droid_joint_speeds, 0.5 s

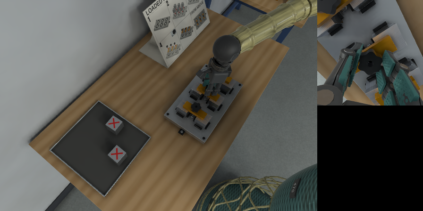R joints 100 63 79 129 -87 -86 29, 568 -250 97, -1 0 -100, 59 -80 -1, 36. Torso joints 622. Base. Camera 497 288 855, 24 -40 -88, -84 -55 2

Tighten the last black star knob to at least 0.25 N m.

[-0.05, 0.01, 0.02, 0.00, -0.02, 0.02, 1.88, 0.78, 0.017, 0.000, 0.000, 0.000]
